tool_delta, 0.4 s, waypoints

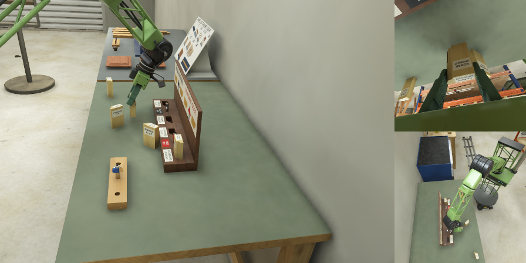R -232 514 1115, -44 90 -6, 13 0 -99, 51. Camera 601, 4 49 87, 100 -7 0

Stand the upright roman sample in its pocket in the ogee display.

R495498469523500547490
